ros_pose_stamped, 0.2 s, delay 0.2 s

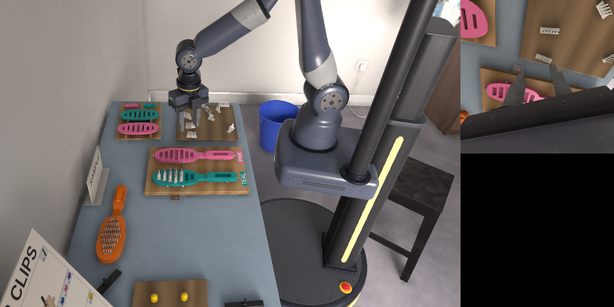R 455 101 67, 0 1 -100, -70 -71 0, 43. Base. Camera 237 1003 717, 7 -77 -63, -99 -15 8
pose: {position: {x: 0.4548, y: 0.1011, z: 0.0669}, orientation: {x: -0.925, y: 0.380, z: 0.003, w: 0.003}}
gripper: {position: 0.0429}
base: {forward: 0.0000, left: 0.0000, turn_left: 0.000}

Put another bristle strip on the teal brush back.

pose: {position: {x: 0.4642, y: 0.0382, z: 0.0549}, orientation: {x: -0.845, y: 0.534, z: 0.002, w: -0.001}}
